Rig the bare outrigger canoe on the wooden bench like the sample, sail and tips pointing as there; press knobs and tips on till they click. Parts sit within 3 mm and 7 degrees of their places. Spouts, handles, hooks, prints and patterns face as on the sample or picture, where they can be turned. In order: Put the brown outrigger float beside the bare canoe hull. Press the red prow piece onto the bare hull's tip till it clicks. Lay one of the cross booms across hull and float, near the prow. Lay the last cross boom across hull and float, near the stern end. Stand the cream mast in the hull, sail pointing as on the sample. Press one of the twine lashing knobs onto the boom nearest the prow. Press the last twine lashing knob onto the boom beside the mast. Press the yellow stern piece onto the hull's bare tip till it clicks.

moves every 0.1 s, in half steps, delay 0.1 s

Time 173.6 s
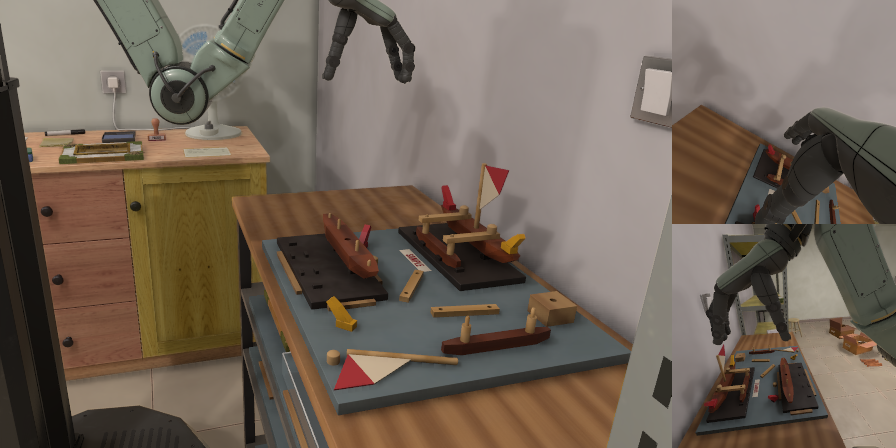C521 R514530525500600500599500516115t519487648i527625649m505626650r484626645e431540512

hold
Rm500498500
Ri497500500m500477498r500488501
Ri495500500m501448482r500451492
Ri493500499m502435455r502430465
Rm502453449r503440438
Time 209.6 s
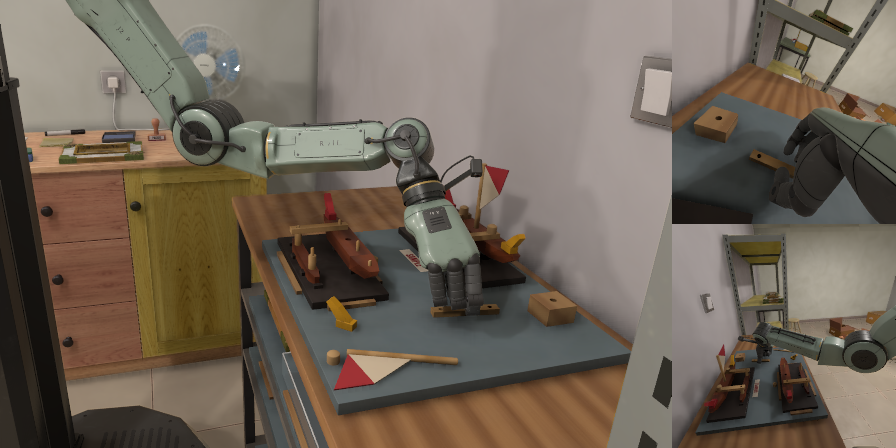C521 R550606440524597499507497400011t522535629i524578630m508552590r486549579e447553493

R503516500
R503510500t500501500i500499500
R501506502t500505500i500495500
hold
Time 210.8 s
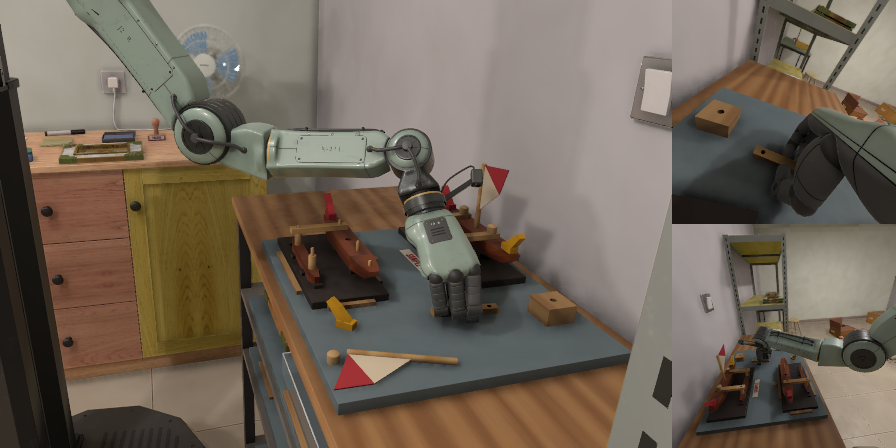C521 R550609440524597499507497400002t523540627i525570629m508552587r486549576e447553493

R499496498t500506499i501494498m500500496r500500497
R496480501t500503500i500496499m500500496r500500497
R489460506m500500496r500501497
R474444513500498497500m500500496r500501497
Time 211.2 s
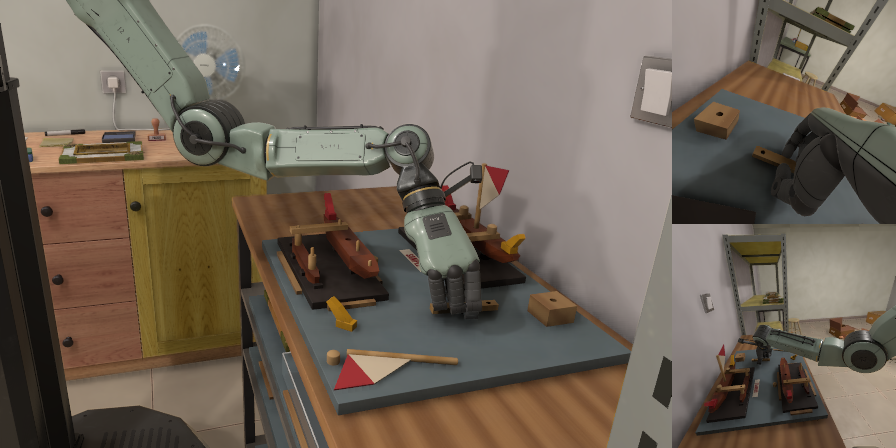C521 R549604440524597499507497400002t522540628i524570630m508552582r486549572e446554494

R456436519500496497500t501504499m500500496r500501497
R446434525502494499500t501505498i501494497m500500496r500501497
R438440528502494499500t501507497i502493496m500501497r500501497
R429452533502494499500t501508497i502492496r500501498
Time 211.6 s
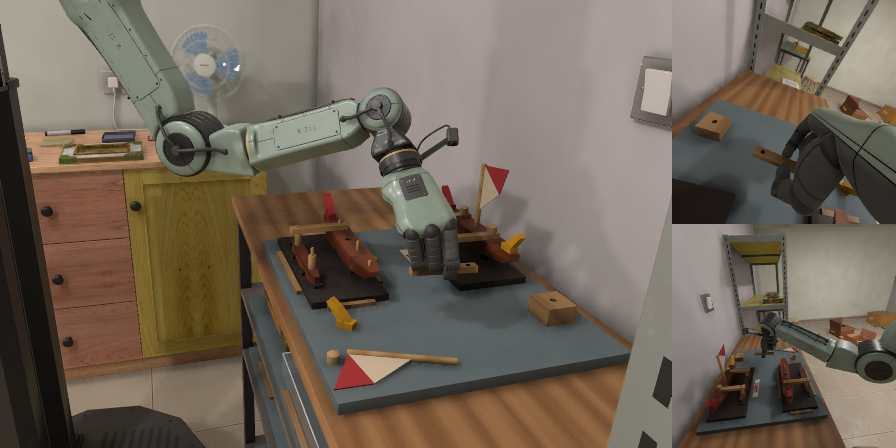C521 R538590445526596500511497401002t523540628i524569630m508553577r486551569e435561497

R420468537502494499500t501509496i502491495m500501499
R414484539502492499500t501509496m500501499
R412496541502492499500t501511496i501489495
R412500541502494499500
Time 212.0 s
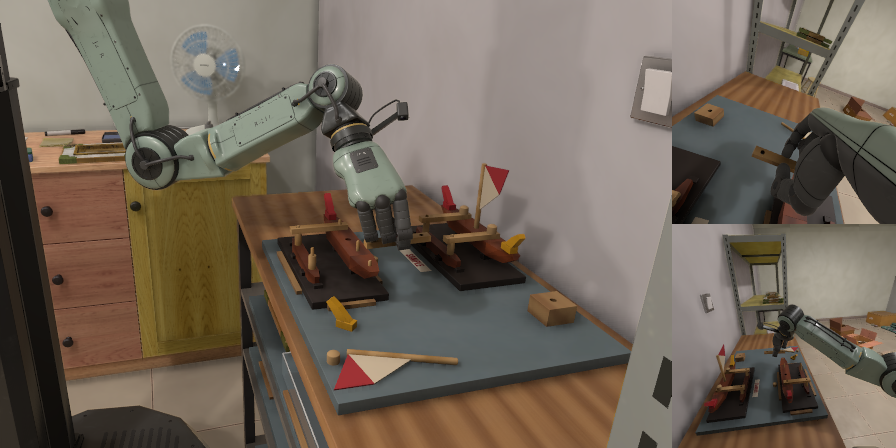C521 R520586454528596502516498401003t523540628i525570630m508554576r486551568e418568502

R417502540502496499500
R429506533500496500500
R443510527501496502500
R462518517
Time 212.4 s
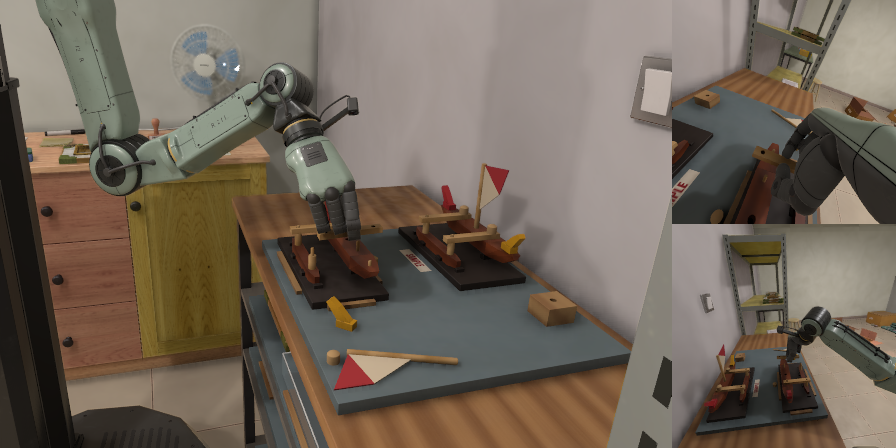C521 R504586462529596503519498402002t523540628i524569631m508554575r486551568e402572506

R481524508t501509496i502490495
R492518503t501508496i502491495
Rt500505498i501494497r500501499
Rt501504498i501495497
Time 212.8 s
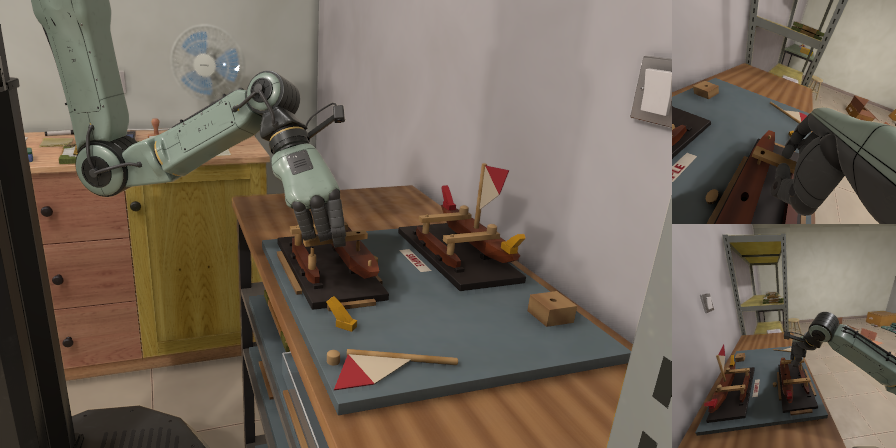C521 R501590463529596504519498402003t522540628i524569631m508554575r486551567e398573507

hold
hold
R500504500499500496500
R500506500497498492500
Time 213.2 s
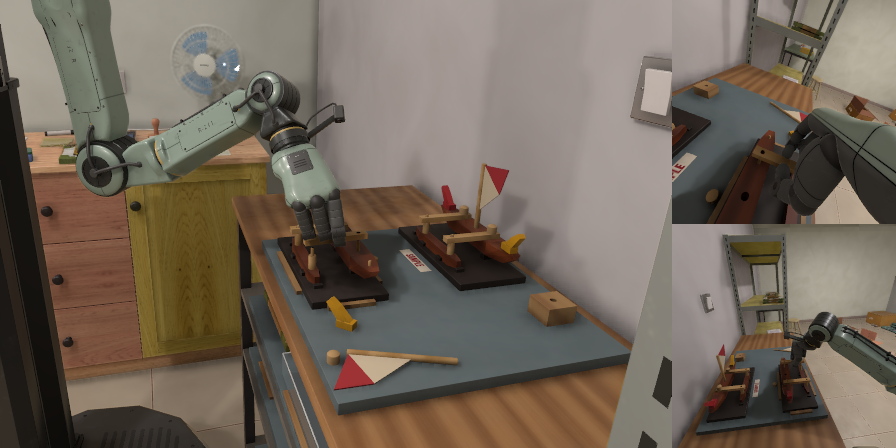C521 R501590463530595504519498402003t523540628i524569631m508554575r486552567e398573507

R500508500498498494500
R500508500500500497500
R500508500
R500508500
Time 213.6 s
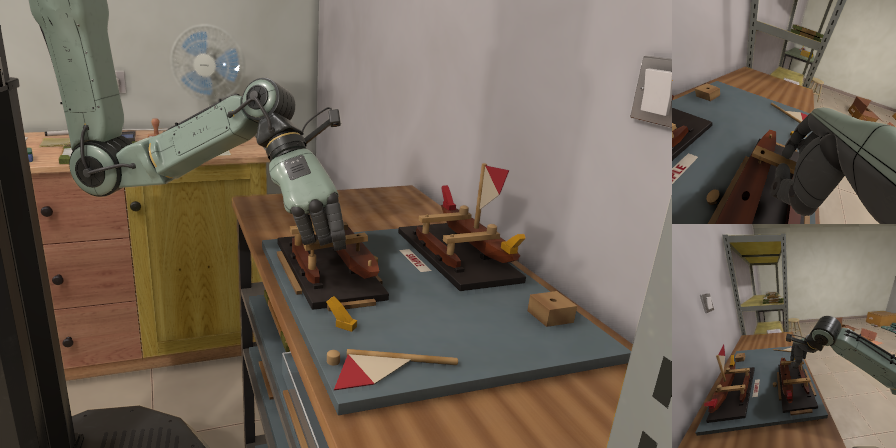C521 R501592463532595503520497402003t523540628i524569631m508554575r486552567e395573508

R500508500498500504500
R500508500498500507500
R501508502498500507500
R503508500498500507500
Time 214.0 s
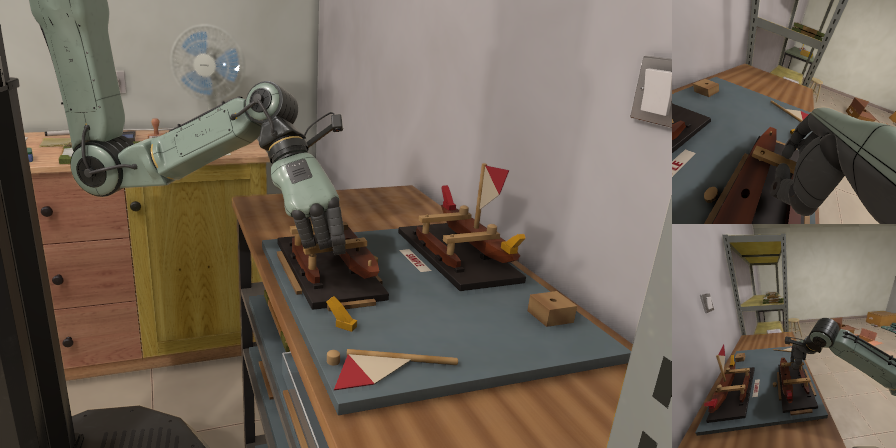C521 R501594463529596502520496402003t523540628i524569631m508554575r486552567e396573508

R500508500
R500508500
R500506500
R500502500
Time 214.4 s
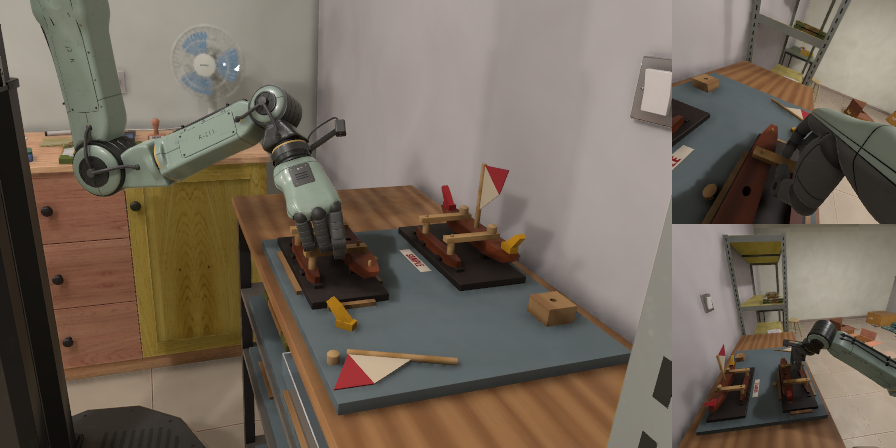C521 R501595463527596501520496402003t523539628i524569631m508554575r486552567e397573508

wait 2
R500502500t500503499i500497499
Rt500501500i500499500
Rt500499500i500501500
R500500500
Rt500499500i500501500
R500496500t500498500i500501500
R498478497t500495500i499505500
R497462492t500494500i499508499m500499506r500498505
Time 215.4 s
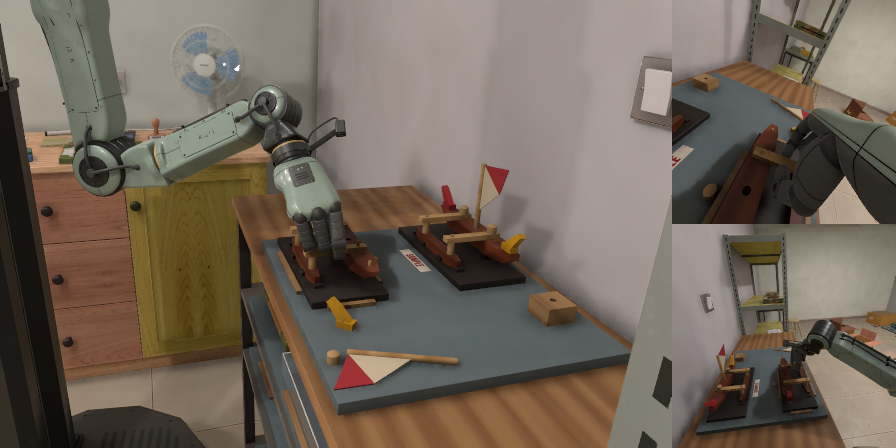C521 R501594463527596501520496402007t523537628i524571631m508554575r486552567e397573507

R504466476500504500500t500497501i499506500m500498509r500498506
R517476456500506500500t500501501m500499510r500499506
R529488434502510499500m499500507r500499507
R538496419502514499500m499500505r500499506
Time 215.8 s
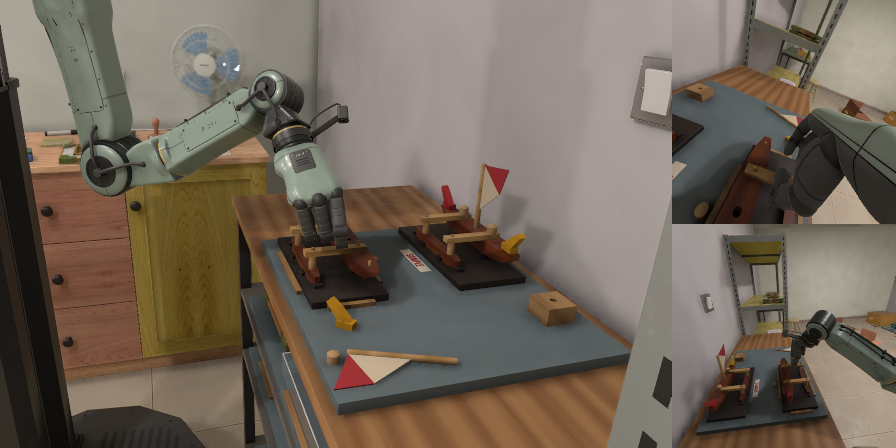C521 R503588455527596501516496401012t523534629i523578631m508552585r486550573e405572504

R542500411500518497500r500498505
R544500407499520496500m500500502r500499503
R546504406501522494500
R544510407501522494500
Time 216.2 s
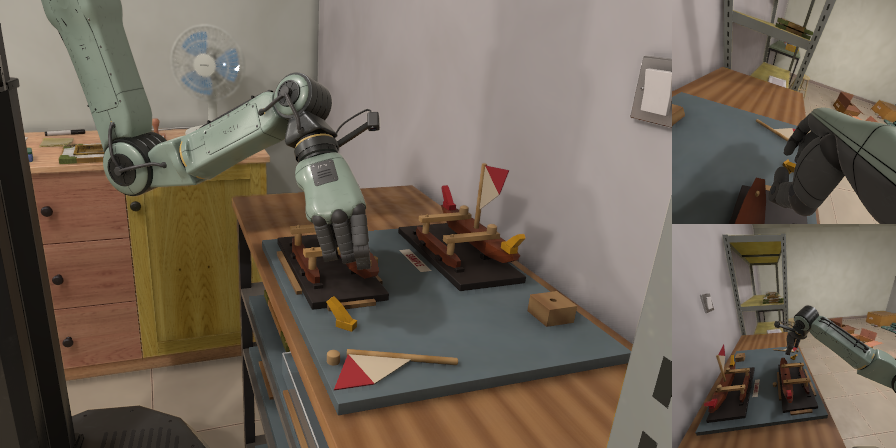C521 R513588435529596498503497400011t523535629i523578631m508552589r486548579e419567496

R541524410499522496500
R540536415498520497500
R535544427498516497500
R528546442500512497500
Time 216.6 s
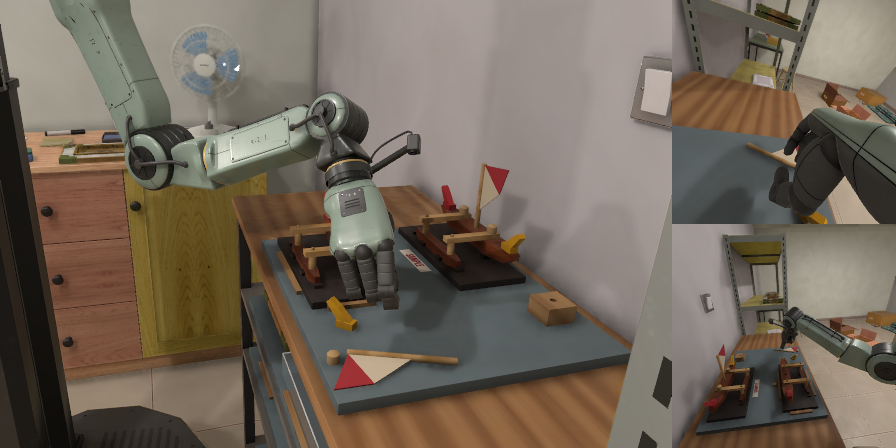C521 R522594416531595494488498401011t523535629i523578631m508552589r486548580e430561487

R520542464499508498500
R514532482
R506518495
hold
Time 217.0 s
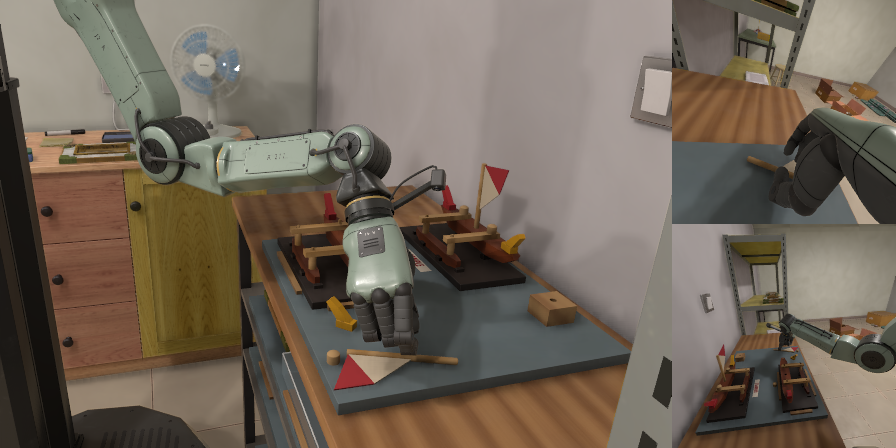C521 R526602408531595493483498401011t523535629i523578631m508552589r486548580e434559484

hold
hold
R503512500t499501500i500498500
R506522501t499501499i500498499
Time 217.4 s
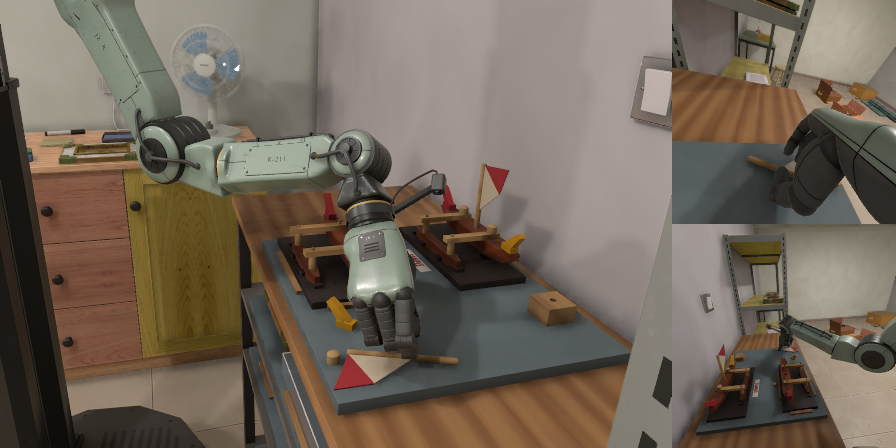C521 R526603408532595492483498402011t523535629i523578631m508552589r486548580e434559485

R506522501t500505498i501495498m500500498r500500498
R504520499t500502500i500499500m500500501r501500500
R504516499t501502499i501497499m500500499r500500499
R503512500t500498501i500500501m500500501r500500501
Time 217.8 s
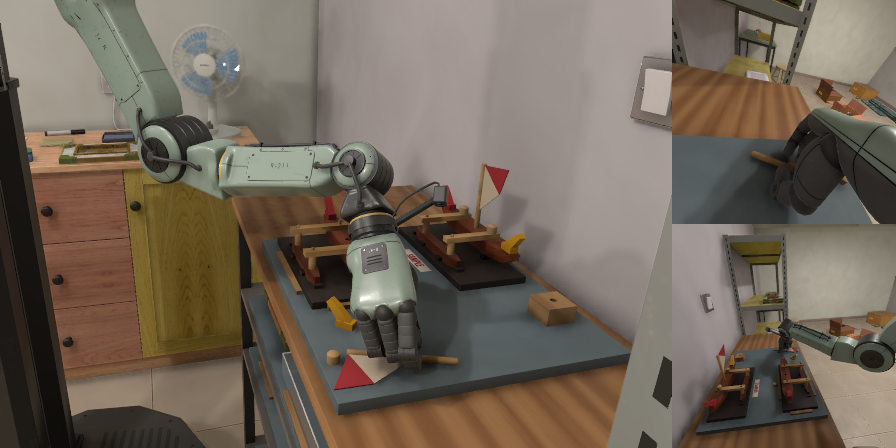C521 R527608408531595492483498401007t522538628i524575630m508552589r487548579e434558484

Rt500502501i500496501
R500502500t500503501i500496501m500500501
Ri501495500
Rt500503500i501494500
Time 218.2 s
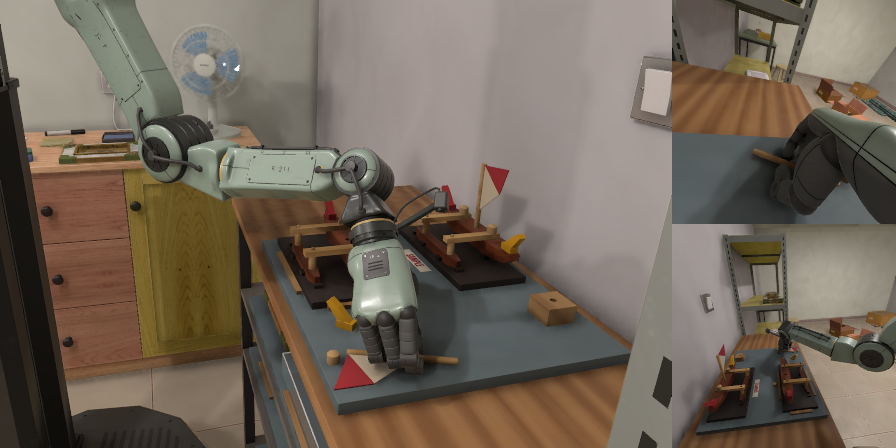C521 R527608408532595492483498401003t523540629i524572631m508552589r487548580e435558484

Rt499503500i500495500
Rt499503500i500495500
Rt499503500i500495500
Rt499500500i500499499
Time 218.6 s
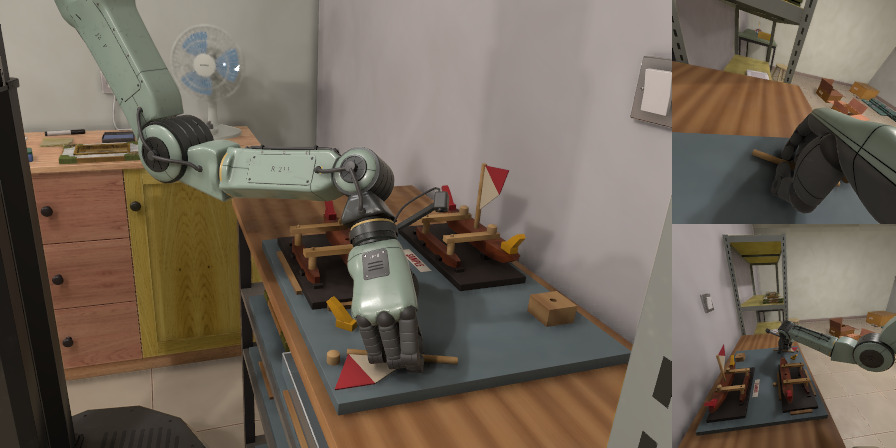C521 R527608408532595492483498401000t523542629i525566632m508552589r487548580e435558484

Rt500503498i501496497m500500499r500500499
R500504500t501508496i502492495m500500496r500500496
R500500500t501510495i502490494
R501482504501498502500t501509496i502492495m500500496r500500496
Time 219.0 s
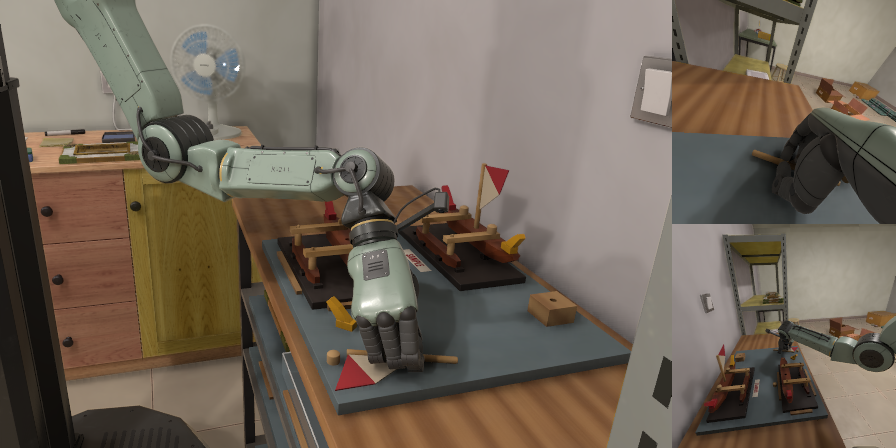C521 R527609408532595492483498402000t523543628i525565630m508552586r487549576e435558484

R504462512501496504500m500500496r500500497
R508448524501490512500t501506498i501494498m500500496r500500497
R510446535500482520500t500504498i499495498m500500496r500500497
R511450540500478526500t500505498m500500496r500501497
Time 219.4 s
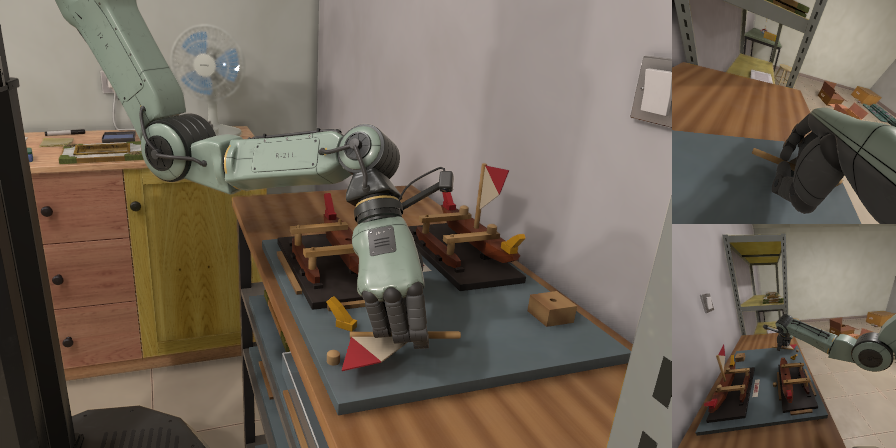C521 R528599413524597495491497400000t523543628i525565631m508552581r487549573e437557485

R512456541501478527500t501507497i501494496m500500496r500501497
R512458539499478528500i501493496m500500497r500501497
R511460537499476528500t501509496i502492495m500501497
R508464537497476528500t501508496i502493496r500501498
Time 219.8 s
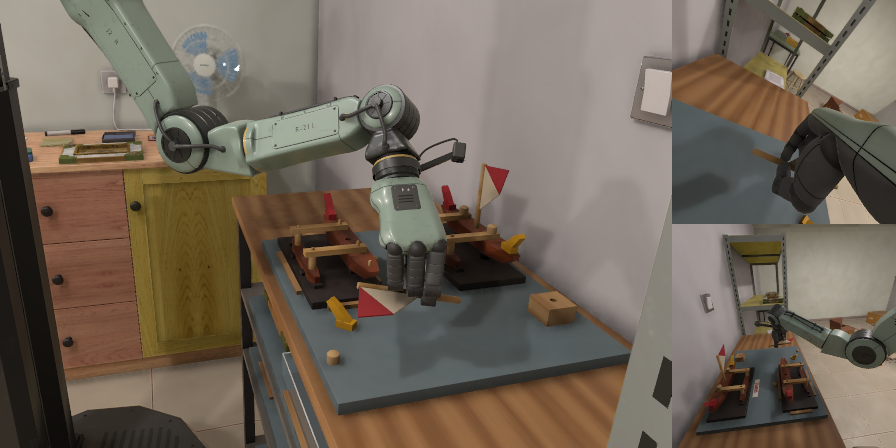C521 R530590422504600497509497400000t523543628i525565631m508553577r487550569e443554486

R507468538495476527500t501505498i501495498m500502498
R507472538495476527500r500502499
R504474538493478526500
R502478539491478527500
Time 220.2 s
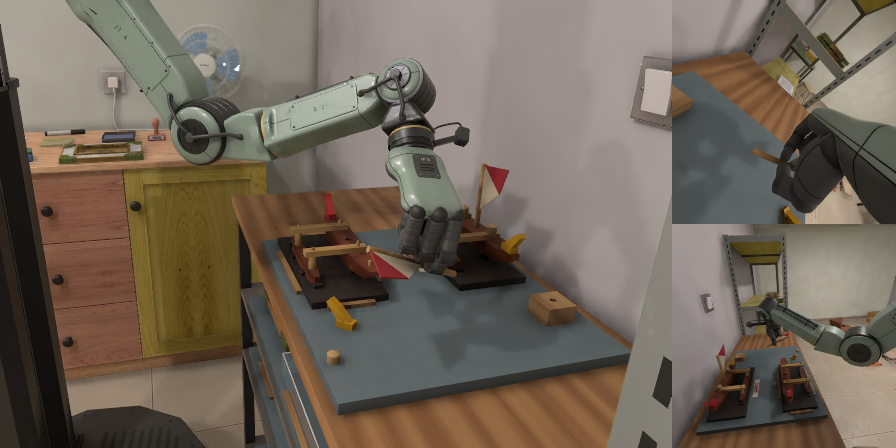C521 R530583430484598491528496404000t523543629i525565631m508555575r487552568e448551489

R501480540490476526500
R499484541488476524500
R496488541488478524500
R494490541487478525500
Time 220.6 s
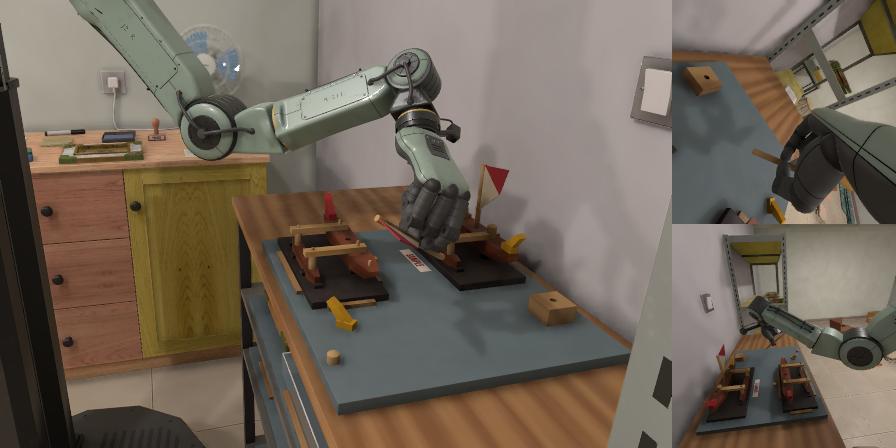C521 R529579439468592478545495411000t523543629i525565631m508555575r487552568e450551495

R494494541486478524500
R493498543484478522500
R490500543484476522500
R488500543482476522500
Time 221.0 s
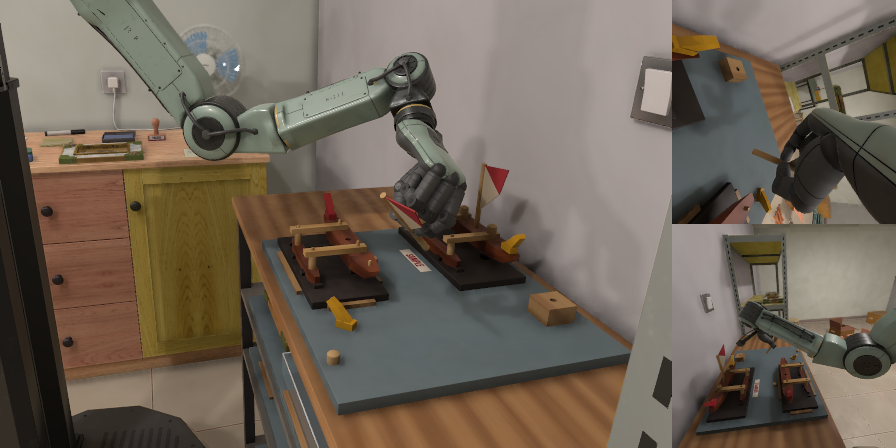C521 R527578447458582461561494421000t523543629i525565631m508555575r487552568e448553502

R485500542480478520500
R483500544479478519500
R480500543479478519500
R478502543478478517500
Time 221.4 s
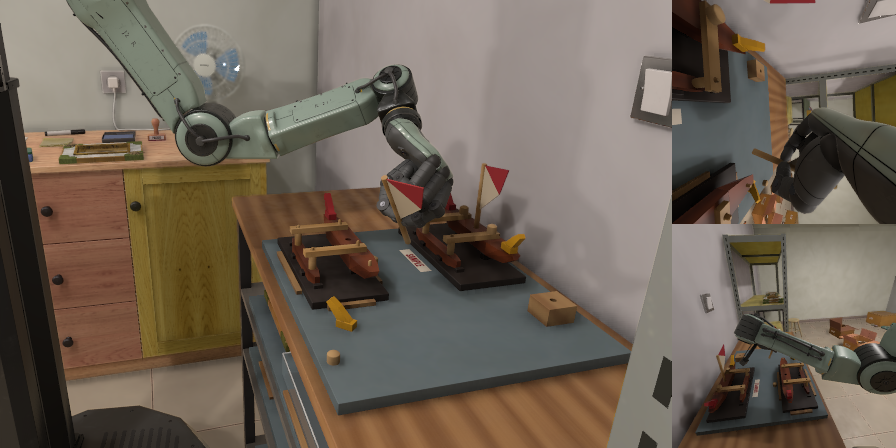C521 R524577456455568442575493434000t523543629i525565631m508555575r487552568e441558509

R476502544478478517500
R472502545477478516500i501495497
R466500544477478513500t501507497i501494496
R462502545477478513500t501508496i501493495
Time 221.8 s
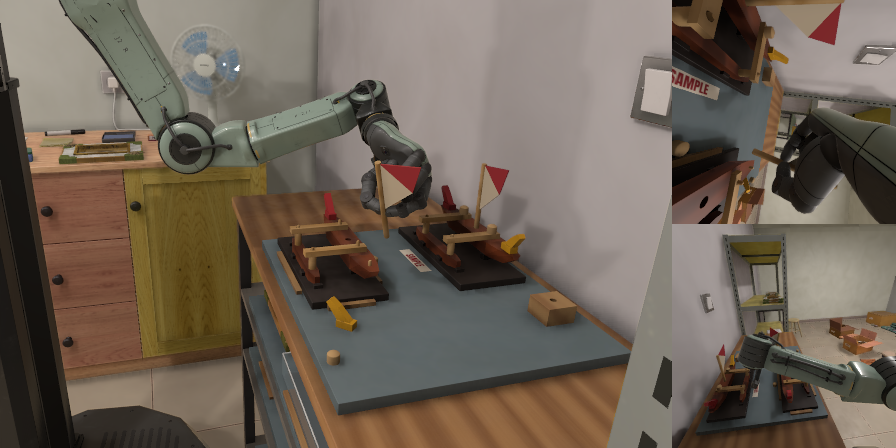C521 R518576465460551424586492450000t523543629i525565631m508555575r487552568e429564514

R456504545476480511500t501509496i501492495
R458506543477482510500t501510495i502491495
R461510538483486508500t501511494i502490494
R473518527488490504500
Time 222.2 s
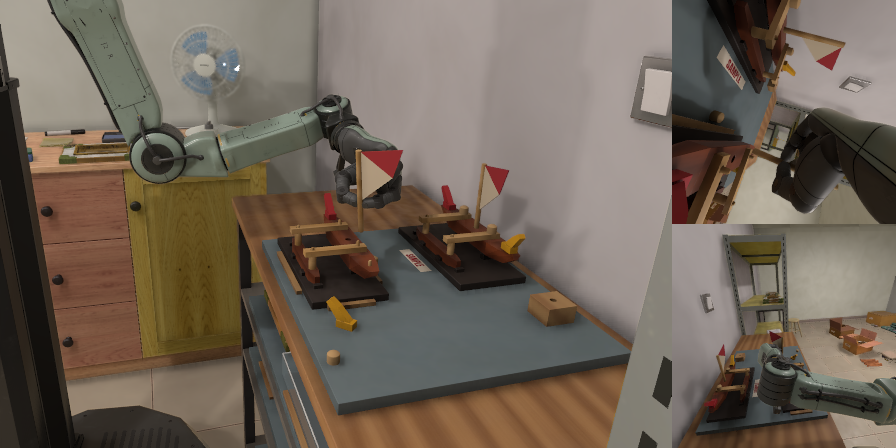C521 R509577474469535412593492464000t523543629i525565631m508555575r487552568e415569516

R484522515492494503500
R495516507t502509496i502491495
R498506501t501506497i501495497
R500500500t501505498
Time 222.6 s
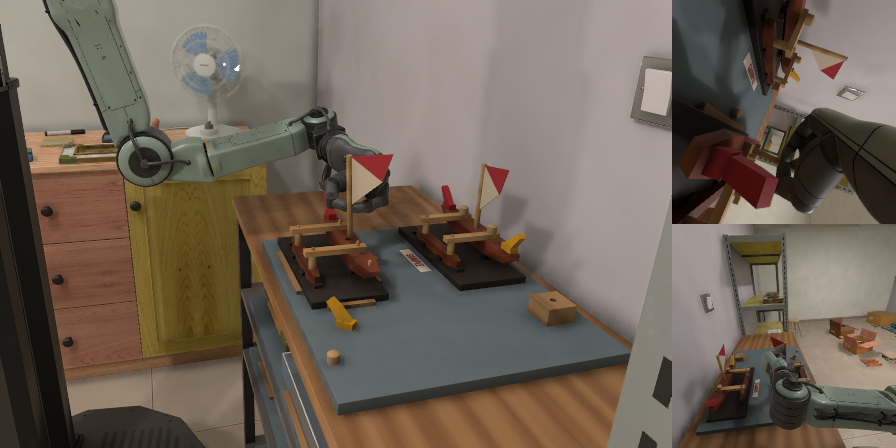C521 R507580476471532410594492467000t523543629i525565631m508555575r487552568e411570516

hold
R500500500
R500504500495498504500
R501508502491498507500
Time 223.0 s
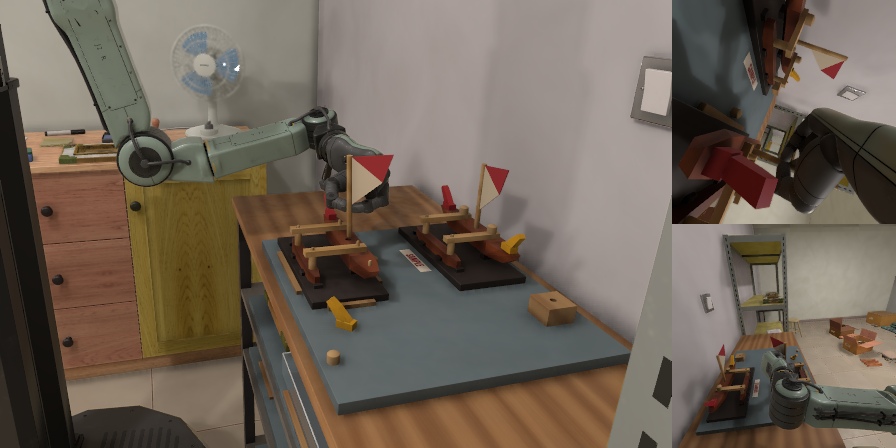C521 R507580476471530409594493468000t523543629i525565631m508555575r487552568e411570516

R500510503492498506500
R500508500
R499508498
R500508500
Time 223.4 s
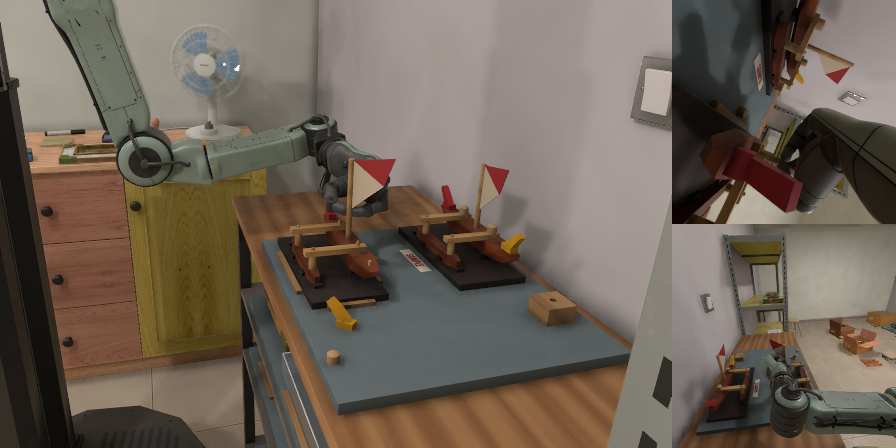C521 R507582476471526408595494469000t523543629i525565631m508555575r487552568e411570516

R500510500
R500510500
R500510500
R500508500
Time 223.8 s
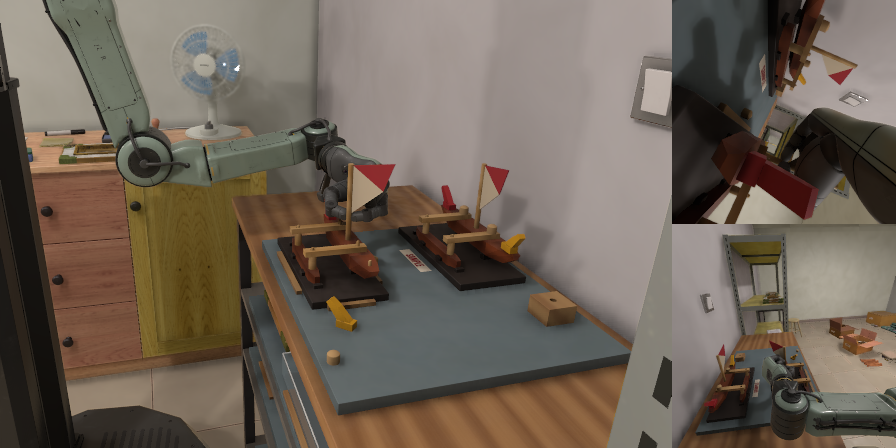C521 R507584476471526408595494469000t523543629i525565631m508555575r487552568e411570516

R500508500
R500510500
R500510500
R500508500
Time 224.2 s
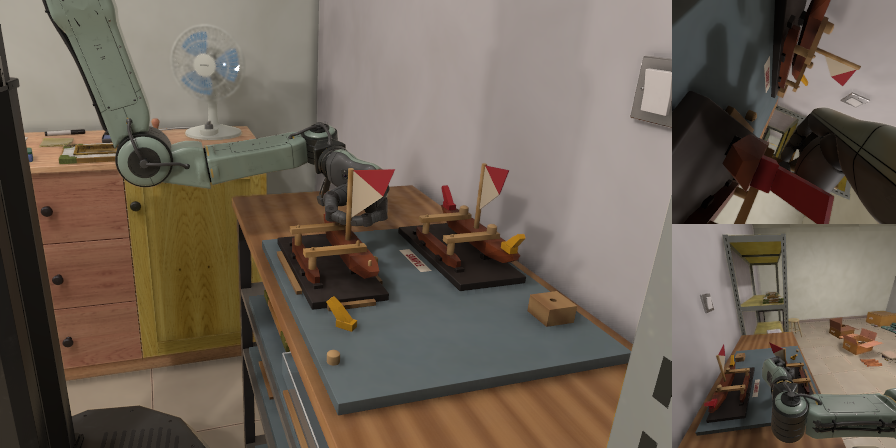C521 R507586476471526408595494469000t523543629i525565631m508555575r487552568e411570516

R500506500
hold
hold
Rt501503499i501497499
Rt501500500i500499500
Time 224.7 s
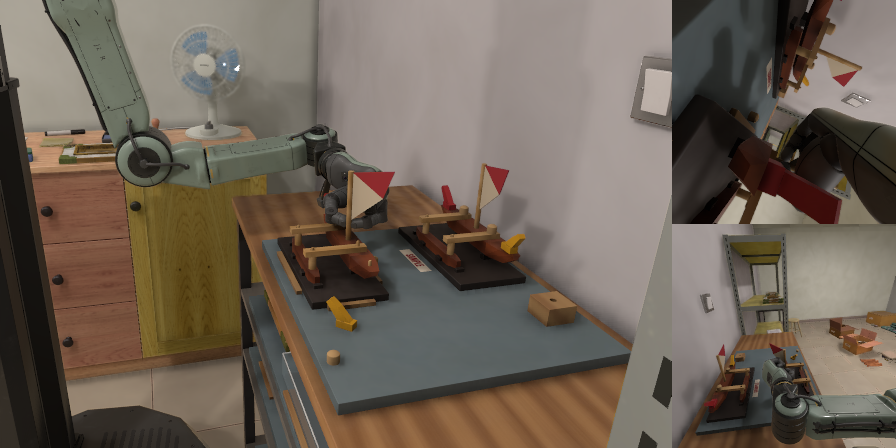C521 R507587476471526408595494469000t523543629i525565631m508555575r487552568e411570516

Rt500499500i500501500
hold
R500500500t500499500i500502500
R502496503t500498500i500502500
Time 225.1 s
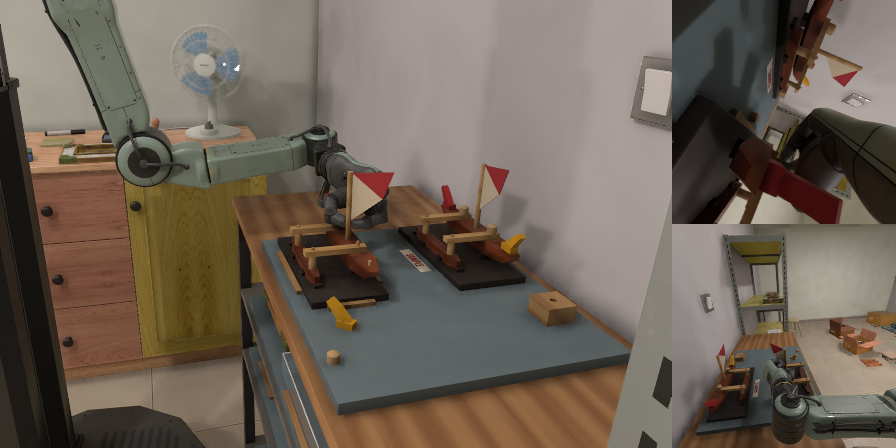C521 R507587476471526408595494469000t523542629i525566631m508555575r487552568e411570516

R508488519t500495500i499505500m500500501r500500501
R511480537t500494500i499508499m500499506r500498505
R514472540503494500500t500496500m500497509r500497508
R513466533504486499500t500499500m500498509r500497508
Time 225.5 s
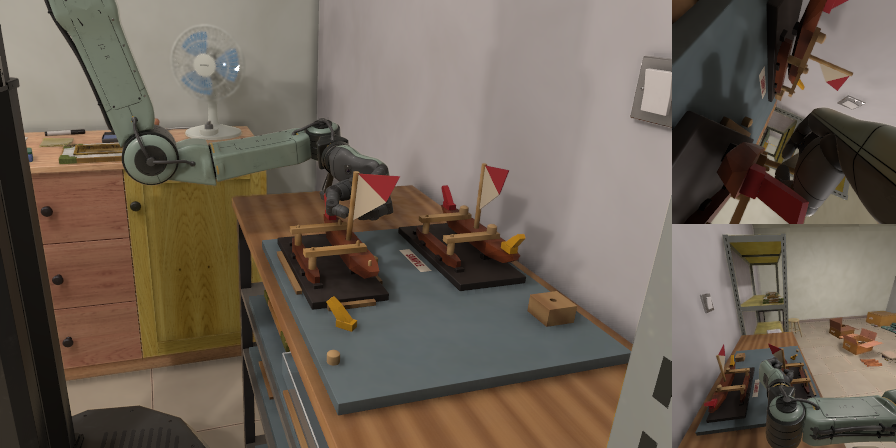C521 R509583483473527408595495471008t523536629i524574631m508553580r487550572e413570518

R510458520508476497500t500501500m500499508r500499506
R506452508510470497500r500500504
R504450502512466499500r500500503
R505454496510464500500m500501502
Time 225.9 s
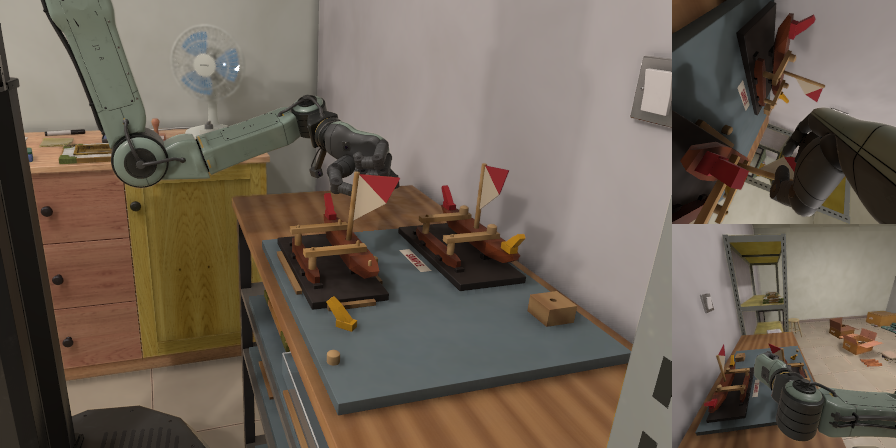C521 R512573486494534406599494491007t523537629i524575630m508552588r487549579e406571515

R503456495510464500500
R504458492510466500500
R504460492510466500500
R503464490511464501500
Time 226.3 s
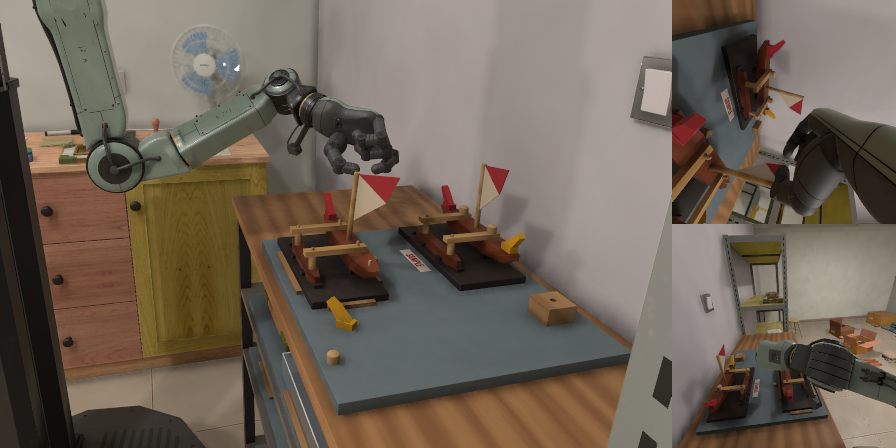C521 R514565485516541410599495515007t523537629i524575630m508553589r487548580e399573512

R503466490511464501500
R503466490510466503500
R504468489511468504500
R507470489511468504500
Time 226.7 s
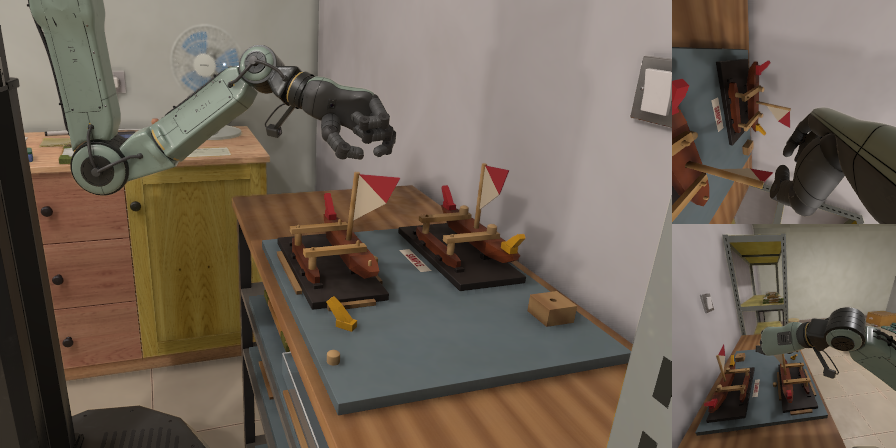C521 R516557483540549423590494543007t523537629i524575630m508553589r487548580e394573510

R507470487509468505500
R508472484509468505500
R512478480509466505500
R516490475508466507500
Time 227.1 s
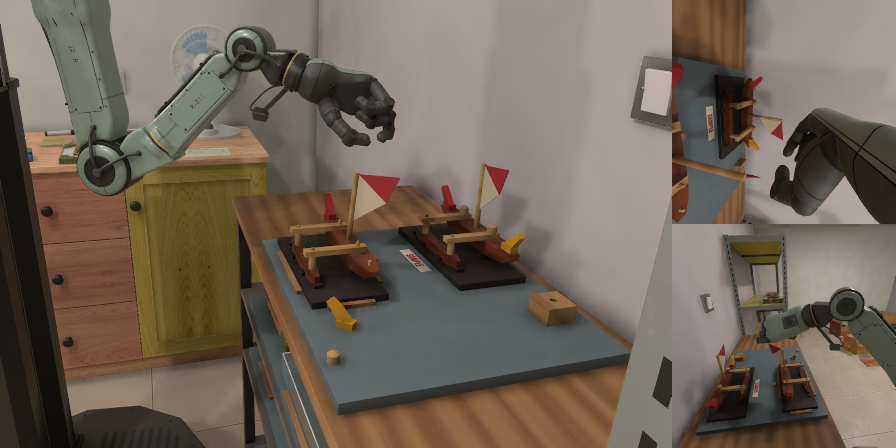C521 R518551480555556438577494563007t523537629i524575630m508553589r487548580e401572507

R518502471509466508500
R518514468509466508500
R517524469509464508500
R515534473507464509500
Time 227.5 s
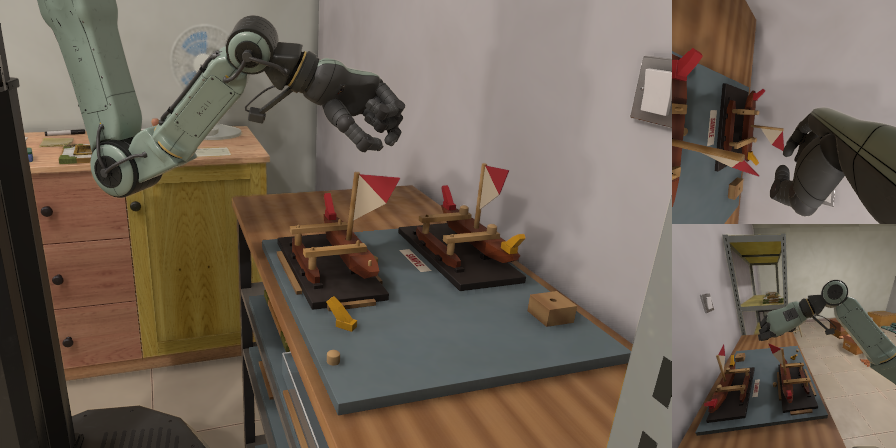C521 R522554474566563458558494581007t523537629i524575630m508553589r487548580e409570499

R513542477506466511500
R512544483506470511500
R509542488505476506500
R503538495504484505500
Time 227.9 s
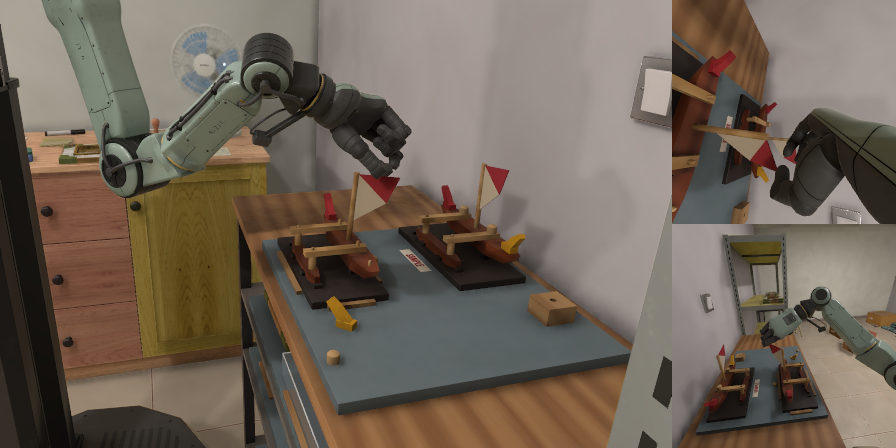C521 R525564470569568477538493592007t523537629i524575630m508553589r487548580e415568493

R500528497501492504500
R500514500
R498504501500500500500
hold
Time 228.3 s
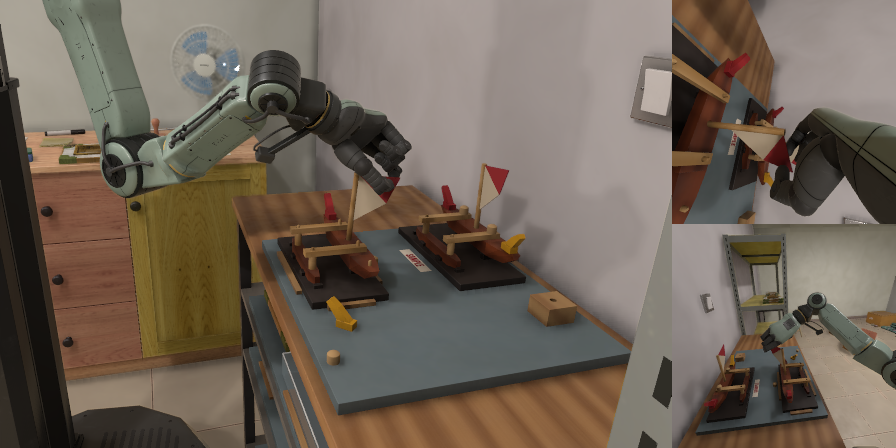C521 R525568470569569480534493594007t523537629i524575630m508553589r487548580e415568492

hold
R491500479
R483500462
R482498461
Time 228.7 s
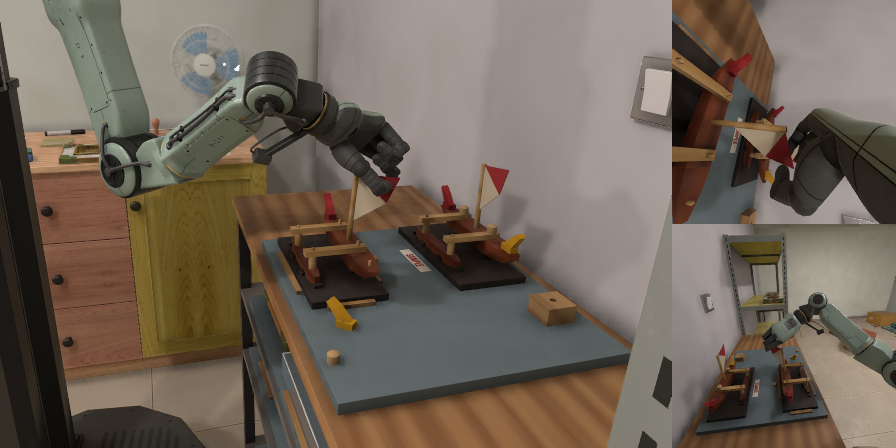C521 R523568466569569480534493594007t523537629i524575630m508553589r487548580e414568491

R484498470
R482500476
R478500479
R478500482
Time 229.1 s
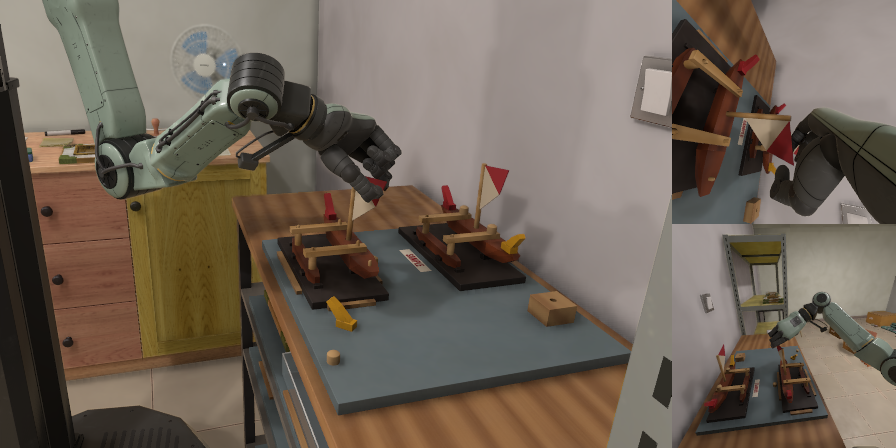C521 R520568461569569480534493594007t523537629i524575630m508553589r487548580e414568489

R478500484
R480500488
R483500491
hold
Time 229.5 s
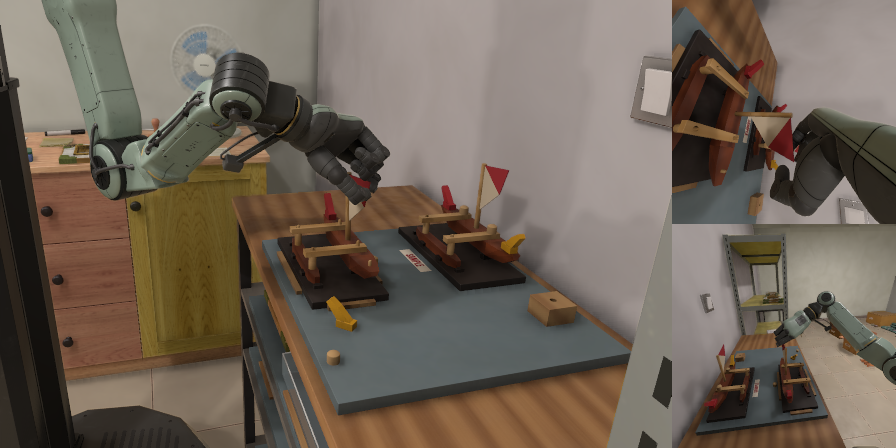C521 R514567457569569479535493594007t523537629i524575630m508553589r487548580e411568489

R497500500
hold
hold
R499500498
